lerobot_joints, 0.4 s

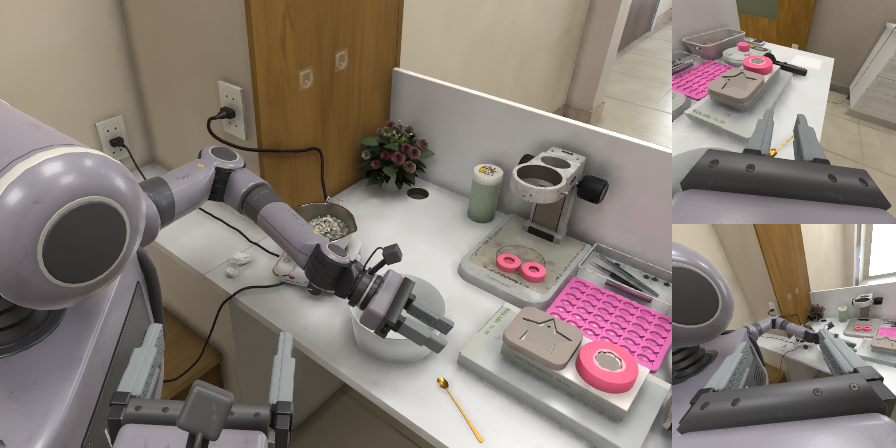R joints 58 44 -10 136 -65 58 8, 271 -85 448, 5 100 -7, 99 -6 -9, 94. L joints 65 65 -84 115 11 -27 -116, 547 219 131, 84 -41 -37, -47 -88 -8, 30. Torso joints 293. Camera 348 -408 802, 4 81 -58, 100 -5 0
{"right_j1.pos": 57.9, "right_j2.pos": 43.6, "right_j3.pos": -10.4, "right_j4.pos": 136.2, "right_j5.pos": -65.1, "right_j6.pos": 58.0, "right_j7.pos": 7.9, "right_grip.pos": 100, "left_j1.pos": 65.1, "left_j2.pos": 64.9, "left_j3.pos": -83.8, "left_j4.pos": 115.3, "left_j5.pos": 11.4, "left_j6.pos": -26.7, "left_j7.pos": -115.7, "left_grip.pos": 32, "t1.pos": 293.3}

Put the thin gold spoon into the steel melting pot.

{"right_j1.pos": 57.8, "right_j2.pos": 43.6, "right_j3.pos": -10.3, "right_j4.pos": 136.2, "right_j5.pos": -65.1, "right_j6.pos": 58.0, "right_j7.pos": 7.9, "right_grip.pos": 100, "left_j1.pos": 74.3, "left_j2.pos": 57.7, "left_j3.pos": -94.3, "left_j4.pos": 99.1, "left_j5.pos": 15.3, "left_j6.pos": -1.1, "left_j7.pos": -120.4, "left_grip.pos": 32, "t1.pos": 293.3}
